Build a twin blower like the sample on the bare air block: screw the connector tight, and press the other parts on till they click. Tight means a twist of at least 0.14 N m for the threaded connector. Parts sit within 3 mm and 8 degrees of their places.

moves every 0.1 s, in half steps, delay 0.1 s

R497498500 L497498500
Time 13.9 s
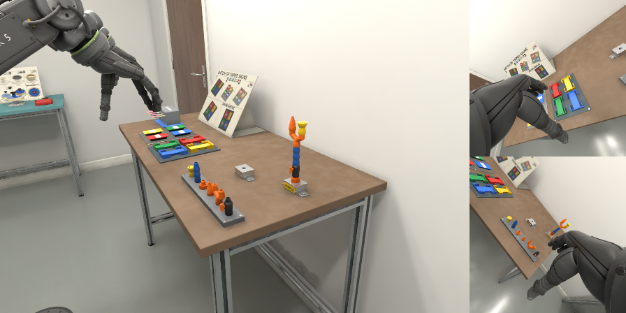C521 R447532398499600500573500568080t513490603i518589604m503589605r489590602l476588586e389521330 L409532517500600500426500432081t513510603i518411604m503410605r489410602l476412586e322491534

Lm500501500
Li498500500m500516499r500509501l500502501
Li496500500m500537488r500536496l502520506
Li496500500m501547468r502554473l505545497
Li497500500m502535463r502544457l506552473
Lr502520462l504533460
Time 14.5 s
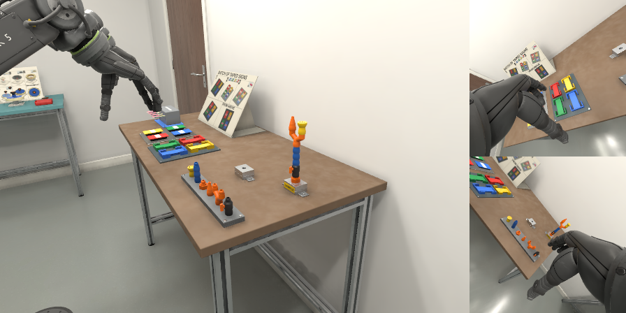C521 R447532398499600500573501568080t513490603i518589604m503589605r489590602l476588586e389521330 L409532517500600500426500432064t513510603i514411604m504455584r490457588l479446589e322491534

hold
Lm500501494l500500488
Lr500500498l500499497
Lm500500497r500500498l500499498 B501497499
B505490495
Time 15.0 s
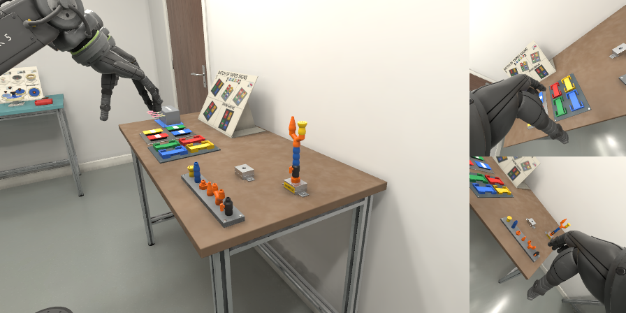C521 R447532398499600500574501568080t513490603i518589604m503589605r489590602l476588586e390521330 L409532517500600500426500432061t513511603i513411604m505463563r491467558l482467551e323491534

Lr500500498 B511481490
B516472486
B521463482
B525455478
B527449474
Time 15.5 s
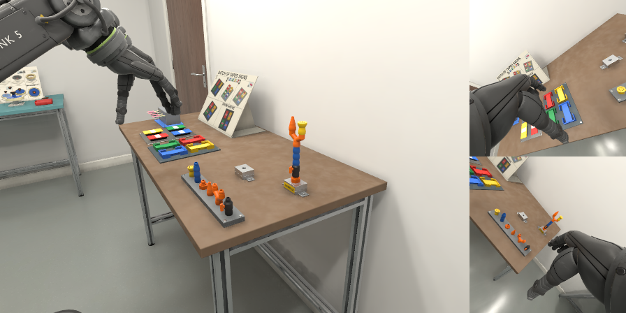C521 R464532384499600500577501563080t513490603i518589604m503589605r489590602l476588586e402521319 L433532505500600500423500437061t513511603i513411604m505463563r491467556l482467550e347491526

B529445472
B531442471
B532441471
L497500500 B531442471
B530445472
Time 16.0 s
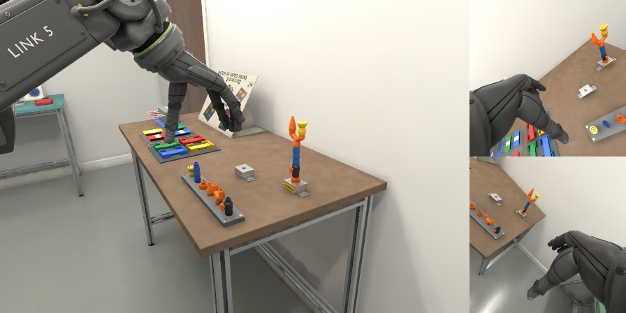C521 R489532357499600500583501556080t513490603i518589604m503589605r489590602l476588586e419521301 L470532480500600500417500444061t513511603i513411604m505463563r491467556l482467550e382491512

B528448474
B525454477
B521461481
B517469485
B512478489
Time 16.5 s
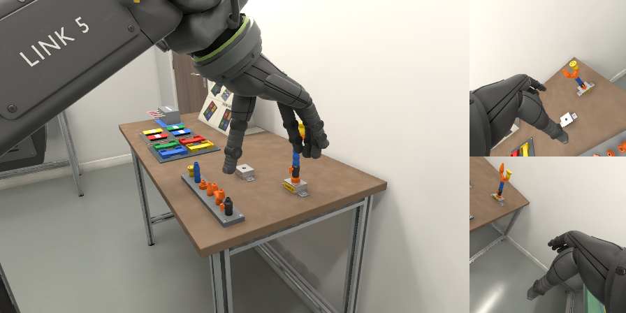C521 R511532330499600500588501548080t513490603i518589604m503589605r489590602l476588586e437521278 L503532454500600500412500452061t513511603i513411604m505463563r491467556l482467550e422491492

B506488493
hold
hold
hold
hold
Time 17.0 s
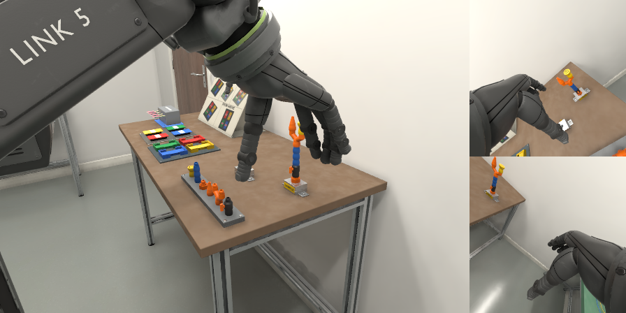C521 R512532327500600500588500547080t513490603i518589604m503589605r489590602l476588586e439521275 L505532451500600500412500453061t513511603i513411604m505463563r491467556l482467550e426491490

hold
hold
hold
hold
hold
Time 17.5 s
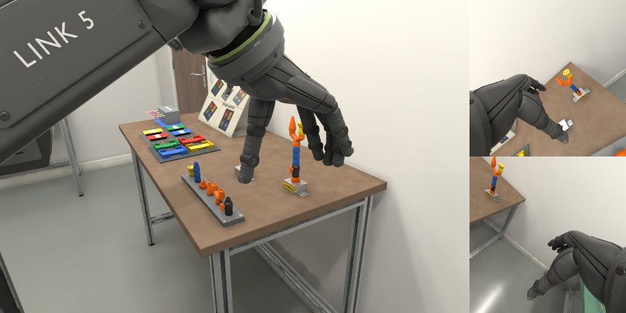C521 R512532326499600500588501547080t513490603i518589604m503589605r489590602l476588586e439521275 L506532451500600500412500453061t513511603i513411604m505463563r491467556l482467550e426491490

hold
hold
L486516502500504500500t500498501i500502501e491496509
L471534506500508500500t500493501i500507501e480488518
L453560511500516500500t500488501i500511501e469496532
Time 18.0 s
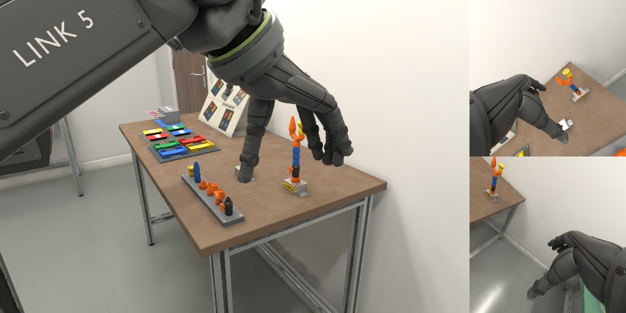C521 R512532326499600500588501547080t513490603i518589604m503589605r489590602l476588586e439521275 L505534451500600500411500454059t513510603i513412604m505463563r491467556l482467550e426491490

L442578512500522500500t500488501i500512501e463516545
L433592514500530500500i500508499e457532553
L431598514497534500500t500496499i500509499
L428600515499538502500t500497498i500510499
L428600515499538502500t500492499i500505500
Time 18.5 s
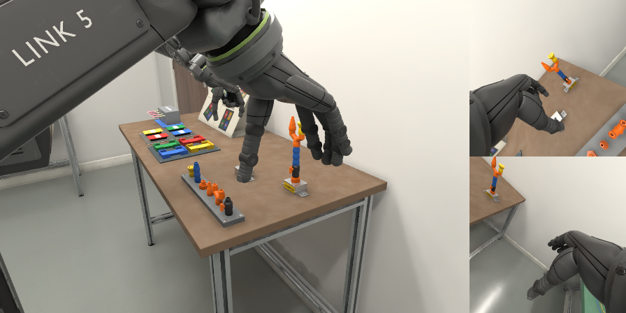C521 R512532326499600500588501547080t513490603i518589604m503589605r489590602l476588586e439521275 L493552453500600500404500473037t513496605i513430605m505463563r491467556l482467550e418494499

L428600515500538500500t500494500
L428602515500536500500t500490500i501511499m500500499r500499499l500500499e449554540
L432604513499532502500t500499500i500502500
L437606512499526502500t500498500i500503500
L451608509497516500500t499499500i499496501l501501500
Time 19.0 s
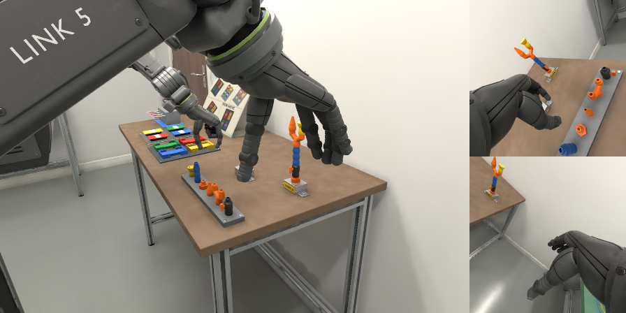C521 R512532326499600500588500547080t513490603i518589604m503589605r489590602l476588586e438521275 L478574456500600500400500499024t513487605i513438605m505463562r492466555l482467550e406506509

L465604507498508499500t500498500m500500501
L478588504t500499500e496552499
L486566502
L492538501
hold
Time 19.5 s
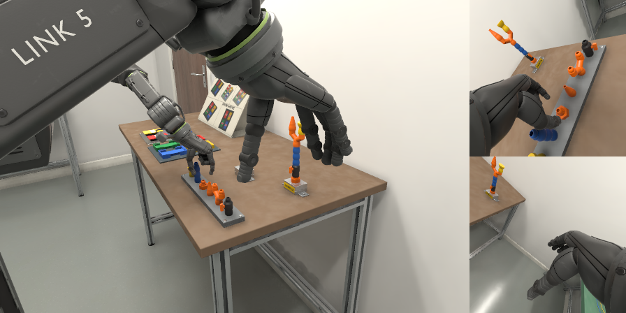C521 R512532326499600500588501547080t513490603i518589604m503589605r489590602l476588586e439521275 L472594457500600500400500504024t513486605i513435606m505464563r492466555l482468550e403520511

L497504500
hold
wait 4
L496498502
hold
hold
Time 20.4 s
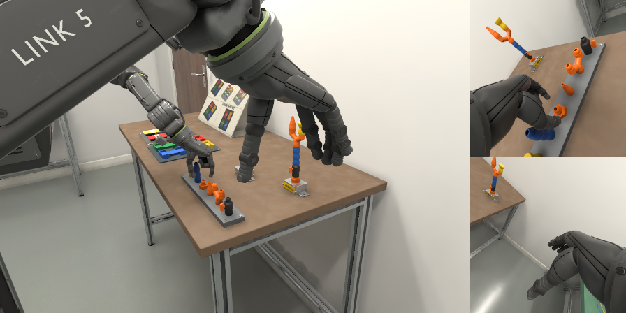C521 R512532326499600500588501547080t513490603i518589604m503589605r489590602l476588586e439521275 L472595457500600500400500504024t513486605i513435606m505464563r492466555l482468550e403520511

hold
L497514500
L497528500
L497536500
L497532500
L497528500
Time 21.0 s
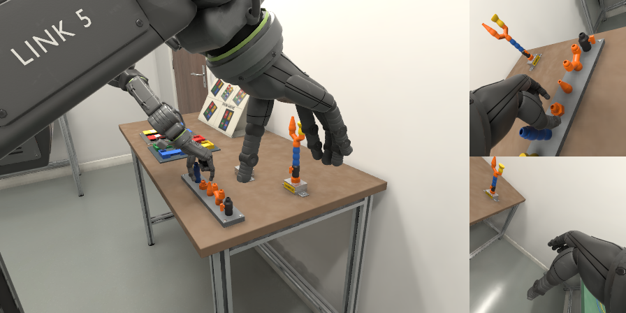C521 R512532326499600500588501547080t513490603i518589604m503589605r489590602l476588586e439521275 L472598457500600500400500504024t513486605i513435606m505464563r492466555l482468550e403522510

L497524500
L497516500
hold
hold
hold
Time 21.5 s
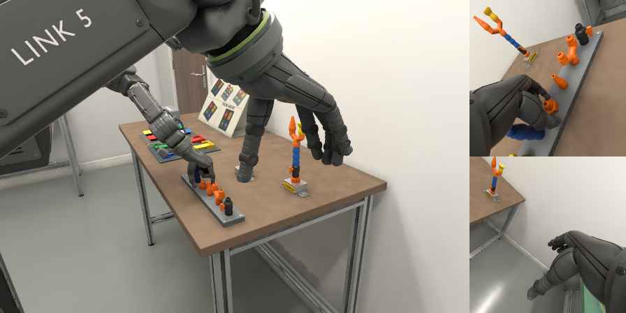C521 R512532326499600500588501547080t513490603i518589604m503589605r489590602l476588586e439521275 L472603457500600500400500504024t513486605i513435606m505464563r492466555l482468550e403526510

Lt500497500i500505500
Lt500495500i500507500
Lt500495500
Lt500495500i500507500
Lt500496500i500507500
Lt500496500i500504499
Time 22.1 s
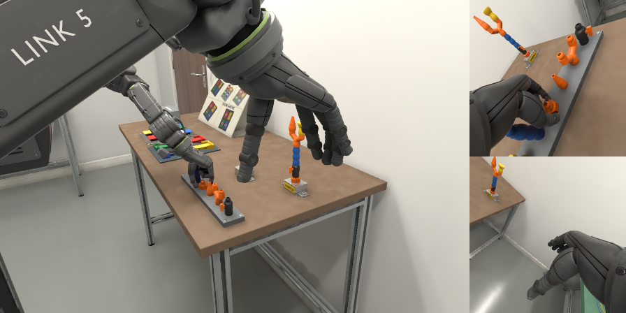C521 R512532326499600500588501547080t513490603i518589604m503589605r489590602l476588586e439521275 L472603457500600500400500504015t513480605i513443606m505464563r492466555l482468550e403526510

Lt500498500i500502499
Lt500493498i501511497m500500499
Lt501487496i503517495m500500497r500500498l500500498
Lt501482494i503522492
Li503521493m500500497r500500498l501500498
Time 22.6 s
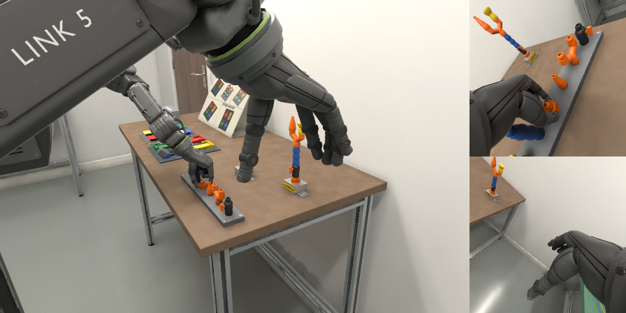C521 R512532326499600500588501547080t513490603i518589604m503589605r489590602l476588586e439521275 L472603457500600500400500504012t513479604i513444606m505463562r492466555l482468549e403526510

Lt501483495m500500497r500500498l501500498
Lr500500498
Lm500500497r500500498l500500498
L496496502
L496484502m500500497r500500498l500500498
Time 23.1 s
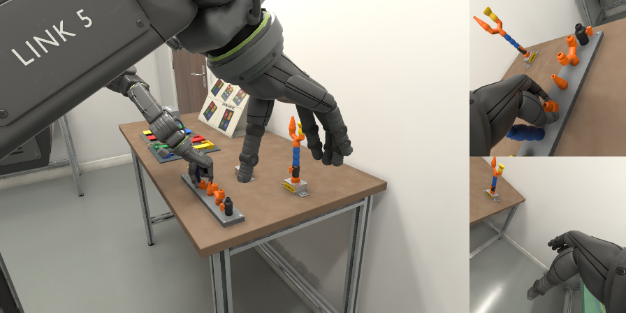C521 R512532326499600500588501547080t513490603i518589604m503589605r489590602l476588586e439521275 L472603457500600500400500504011t513478604i512445606m505463557r492466551l483467546e403526510

L496466502
L497438500e500456507
L502414504m500499498r500499498l500499499
L522406521502504501500
L547410541502508501500
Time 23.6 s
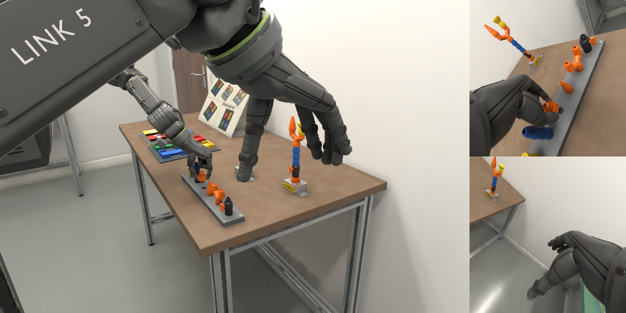C521 R512532327499600500588501547080t513490603i518589604m503589605r489590602l476588586e439521275 L472594458501600500400501504012t513479604i512446606m505463554r492466549l482467544e402520511

L572436561499512502500
L590462574499512502500e528452485
L598484583500514500500t501482495r500499499l500499499e541468478
L601494585501514498500e547480472
L593516579500512497500
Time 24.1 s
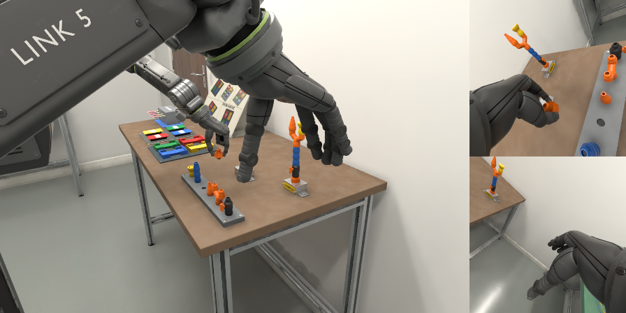C521 R512532326499600500588501547080t513490603i518589604m503589605r489590602l476588586e439521275 L487582470499600500401499512012t513479604i512446606m505462553r492465548l482466543e406508510

L580536570500508497500
L554554548
L529556528
L509540511
L499522504501500498500
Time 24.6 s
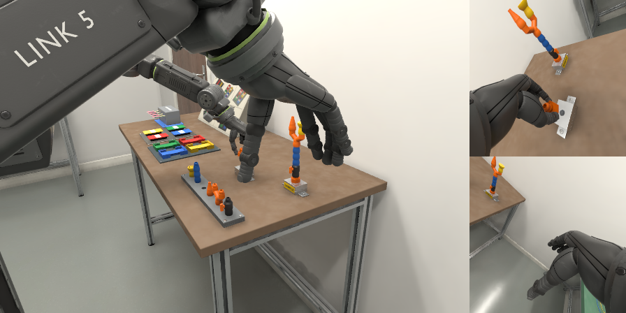C521 R512532326499600500588501547080t513490603i518589604m503589605r489590602l476588586e439522275 L503589483499600499402499518012t513479604i513446606m505462553r492465547l482466543e415514504

hold
L496502499501500498500
hold
hold
hold
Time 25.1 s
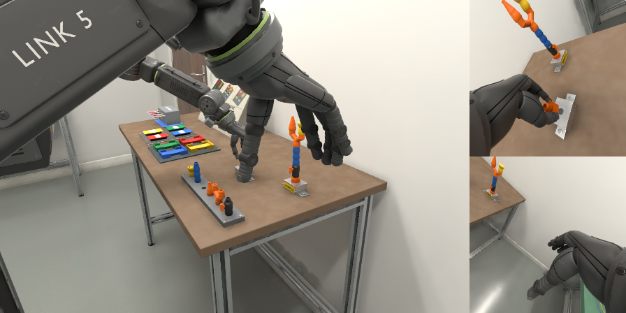C521 R512532326499600500588501547080t513490603i518589604m503589605r489590602l476588586e439522275 L503592484500600500402500518012t513479604i513446606m505462553r492465547l482466543e415516504

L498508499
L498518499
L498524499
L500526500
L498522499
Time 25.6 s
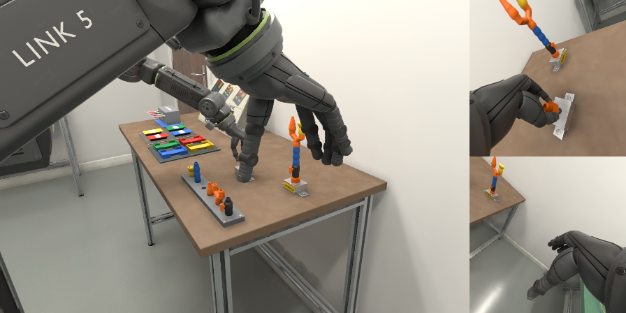C521 R512532326499600500588501547080t513490603i518589604m503589605r489590602l476588586e439522275 L504595483500600500402500518012t513479604i513446606m505462553r492465547l482466543e416517503

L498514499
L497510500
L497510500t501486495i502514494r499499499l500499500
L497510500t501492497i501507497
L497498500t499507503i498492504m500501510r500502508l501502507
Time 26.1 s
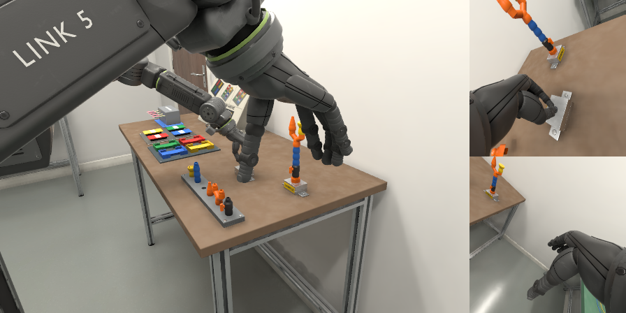C521 R512532326499600500588501547080t513490603i518589604m503589605r489590602l476588586e439522275 L504598483500600500402500518000t513467602i515459602m505462553r492464547l482465543e416520502

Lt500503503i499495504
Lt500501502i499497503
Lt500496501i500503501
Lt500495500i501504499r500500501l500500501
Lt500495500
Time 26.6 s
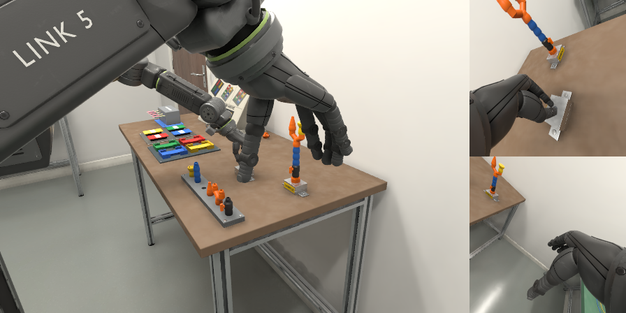C521 R512532326499600500588501547080t513490603i518589604m503589605r489590602l476588586e439522275 L504598483500600500402500518000t513469604i514454606m505463563r492466555l483467550e416520503

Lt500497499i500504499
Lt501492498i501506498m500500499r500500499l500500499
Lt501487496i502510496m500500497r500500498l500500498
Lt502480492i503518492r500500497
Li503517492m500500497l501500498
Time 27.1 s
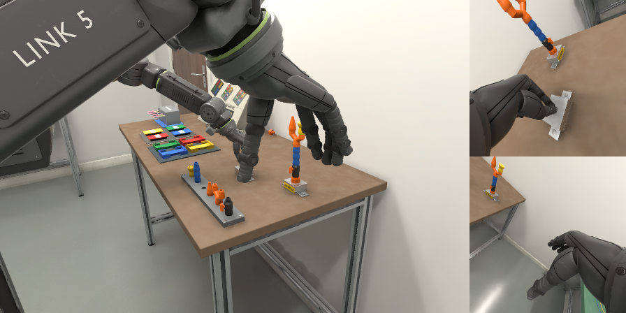C521 R512532326499600500588501547080t513490603i518589604m503589605r489590602l476588586e439522275 L504598483500600500402500518000t513467605i515459605m505463562r492466555l482467549e416520503

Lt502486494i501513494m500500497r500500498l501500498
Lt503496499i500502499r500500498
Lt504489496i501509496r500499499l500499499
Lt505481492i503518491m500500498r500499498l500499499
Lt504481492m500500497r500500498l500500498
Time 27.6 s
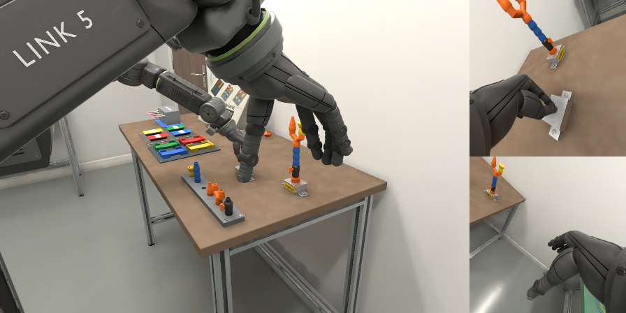C521 R512532326499600500588501547080t513490603i518589604m503589605r489590602l476588586e439522275 L504598483500600500402500518000t511465604i514458605m505463557r492466551l483467546e416520503

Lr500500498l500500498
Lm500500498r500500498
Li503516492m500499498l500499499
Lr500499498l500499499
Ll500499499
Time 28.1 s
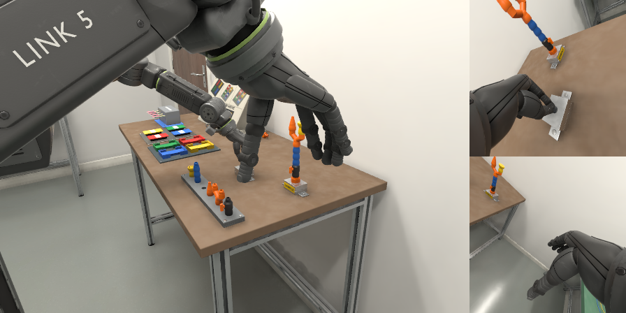C521 R512532326499600500588501547080t513490603i518589604m503589605r489590602l476588586e439522275 L504598483500600500402500518000t508464604i515460604m505463554r492466549l482466544e416520503

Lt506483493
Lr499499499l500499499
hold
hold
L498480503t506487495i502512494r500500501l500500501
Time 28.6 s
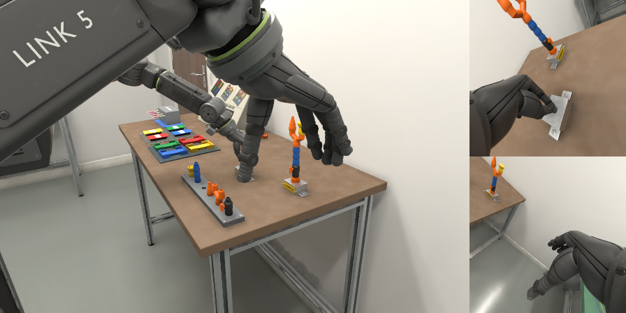C521 R512532326499600500588501547080t513490603i518589604m503589605r489590602l476588586e439522275 L504598483500600500402500518000t508463603i515460604m505462553r491464547l482465543e416520503

L499462512t505501499i499498499m500501504r500500503
L501454540500492500500t505517501i498481501m500501507r500502507l501502504
L501460570500484500500t504522501i498477501m500500506r500501505l501502506
L504470597500472500500
L504482611500464500500m500500502r500500502e494496505
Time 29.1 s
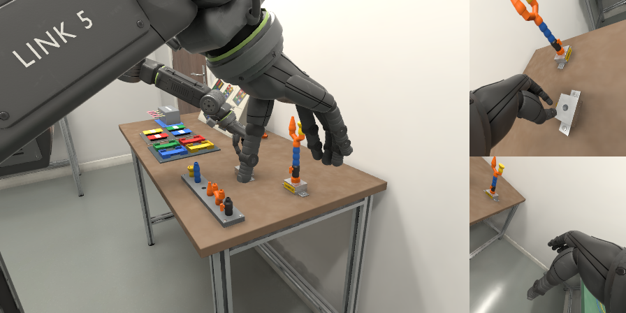C521 R512532326499600500588501547080t513490603i518589604m503589605r489590602l476588586e439522275 L504591491500600500401500513015t513480605i513441606m505463559r491466553l482467548e414517505

L507488618498456499500m500500502e500496500
L505490617500452500500m500501502r500500502l500500501
L506490612501454498500
L504490604501460498500r500500501
L504492587501470498500
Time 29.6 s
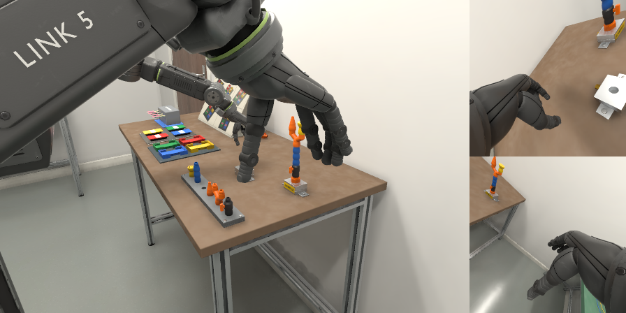C521 R512532326499600500588501547080t513490603i518589604m503589605r489590602l476588586e439522275 L506589513500600499401500484024t513486605i512436606m505463562r491466555l482467550e414517505

L502494566503480500500
L500496537
hold
hold
hold
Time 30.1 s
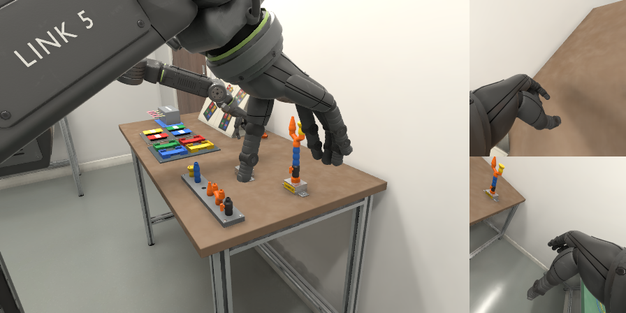C521 R512532326499600500588501547080t513490603i518589604m503589605r489590602l476588586e439522275 L507588526500600500405500470024t512486605i512436606m505464562r491466555l482467550e415519503

L497498500
L496498502
L493498503 B501501498
L489500505498498499500 B501502496
L485500507 B501502494
L480500508500496500500 B502502493
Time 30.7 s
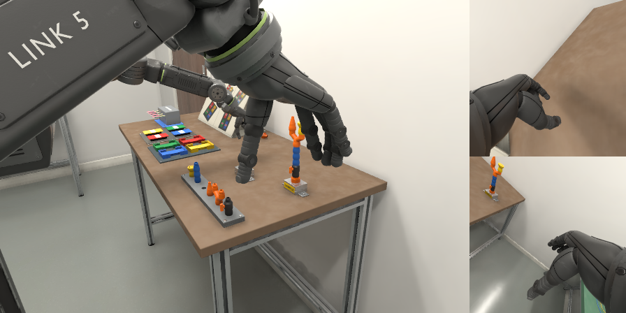C521 R512532326499600500589501546080t513490603i518589604m503589605r489590602l476588586e438522275 L507588526500600500405500470024t512486605i512436606m505464562r491466555l482467550e416519504

L477498508500496500500 B502503492
L474498509500494500500 B502504491
L470498511500494500500 B503505489
L466498513500494500500 B503505488
L465500514500494500500 B503505487
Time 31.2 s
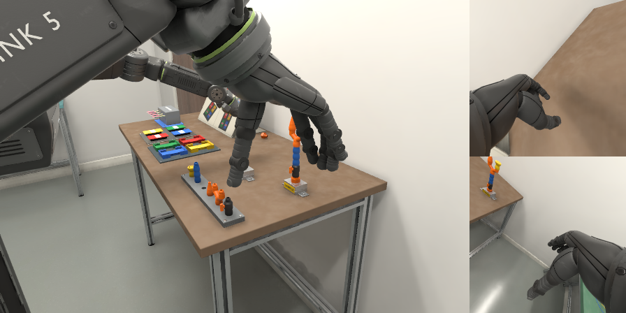C521 R509532323499600500591501542080t513490603i518589604m503589605r489590602l476588586e434522276 L507588526500600500405500470024t512486605i512436606m505464562r491466555l482467550e416517509

L461498514500494500500e474482519 B504506486
L458498514500492500500e474480519 B505507484
L456498517499492502500 B505507483
L452500519499492502500 B504507482
L450498518499490502500 B505508481
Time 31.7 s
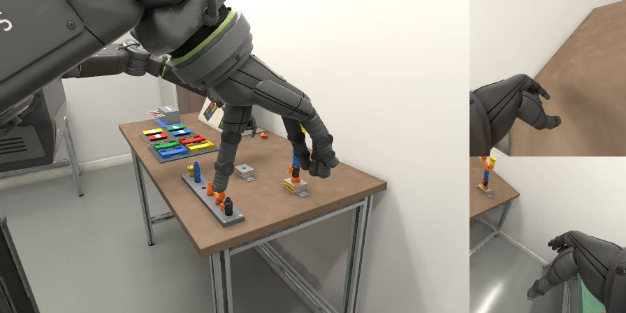C521 R506532320499600500593501538080t513490603i518589604m503589605r489590602l476588586e429522276 L508588526500600500405500470024t512486605i512436606m505464562r491466555l482467550e417513514

L447498519500490500500 B505508479
L445500522500490500500 B505508479
L443500521500490500500 B506509478
L442498522500490500500 B506509478
L441500524497488500500e452486522 B506509477
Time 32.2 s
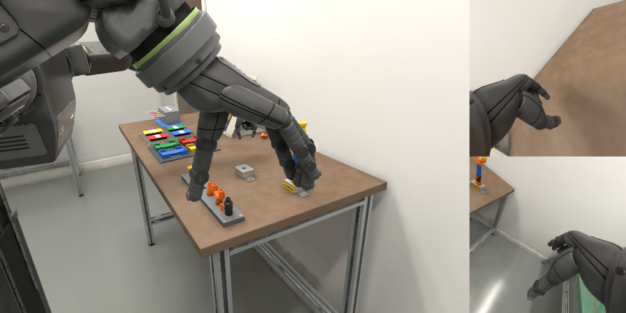C521 R501532315499600500596501529080t513490603i518589604m503589605r489590602l476588586e419522279 L508588526500600501404501470024t512486605i512436606m505464562r491466555l482467550e418511524

L438500525499488502500e452488522 B506509477
L436500523500488500500 B506510476
L436500523500488500500 B506510475
L436500523500488500500 B507510475
L436498523499488502500 B507510475
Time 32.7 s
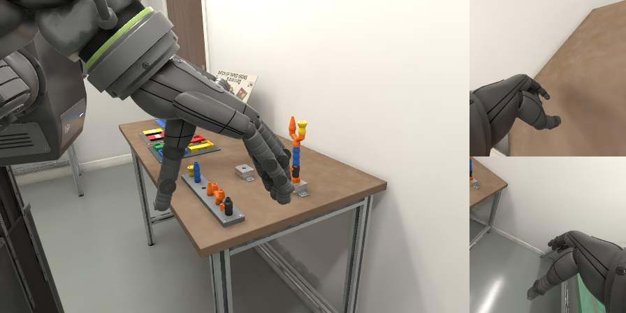C521 R494532311499600500598501520080t513490603i518589604m503589605r489590602l476588586e409522282 L508588526501600500404501470024t513486605i512436606m505464562r491466555l482467550e419510532

L437500526499488502500 B507510475
L435500525499488502500 B506510475
L435500525500488500500 B506510476
L435498525500488500500 B507510476
L438498525500488500500 B507510476
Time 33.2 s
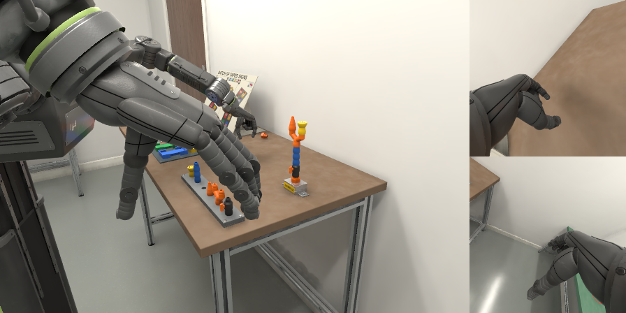C521 R488532307499600500599501512080t513490603i518589604m503589605r489590602l476588586e402522285 L508588526500600500404500470024t513486605i512436606m505464562r491466555l482467550e420510538

L441500524500488500500 B506509476
L439500523500488500500 B506509476
L439498523499488502500 B506509477
L442498522499488502500 B506509478
L444500524499490502500 B506509479
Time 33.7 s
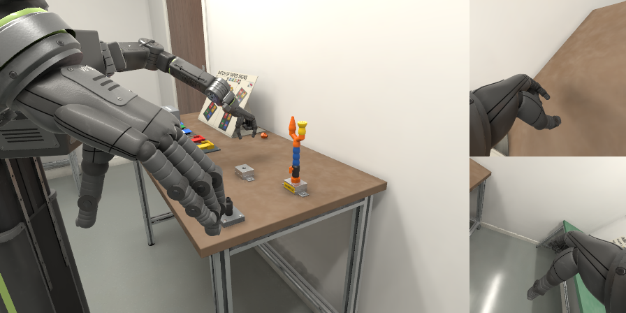C521 R481532304499600500600501503080t513490603i518589604m503589605r489590602l476588586e394522289 L508588526501600500405500470024t513486605i512436606m505464562r491466555l482467550e421513544

L448500522500490500500 B505509479
L449500520500490500500 B505508480
L450498518500490500500 B505507481
L453500518500492500500 B505507482
L456500517502492501500 B504507483
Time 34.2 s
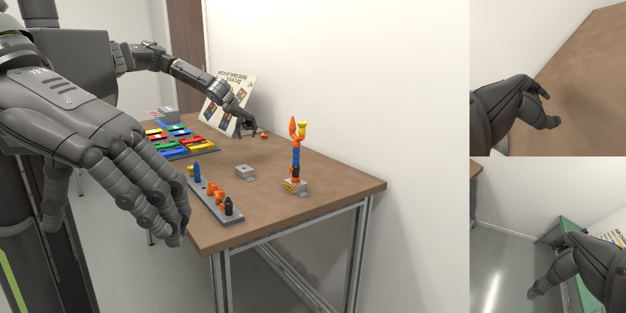C521 R475532301499600500600501496080t513490603i518589604m503589605r489590602l476588586e387521293 L508588526501600500405501470024t513486605i512436606m505464562r491466555l482467550e422515549

L458500517500492500500 B504506484
L461498516500492500500 B504506486
L465498514500494500500 B503505487
L469500512499494502500e466512500 B503505488
L470498511 B503504490
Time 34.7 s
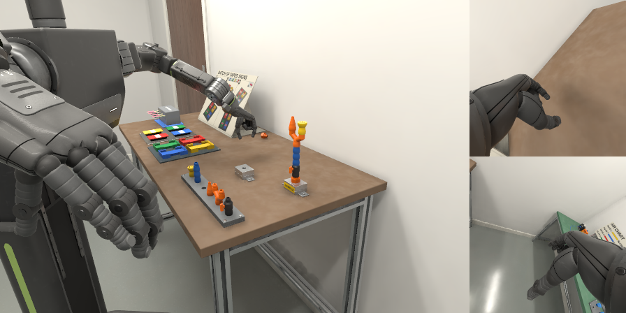C521 R470532300499600500599501490080t513490603i518589604m503589605r489590602l476588586e381521298 L508588526500600500405500470024t513486605i512436606m505464562r491466555l482467550e422516551

L474500509500496500500 B502504491
L477500508500496500500 B502503492
L483500507500496500500 B502502494
L487498505 B501502496
L490498503500498500500 B501502497
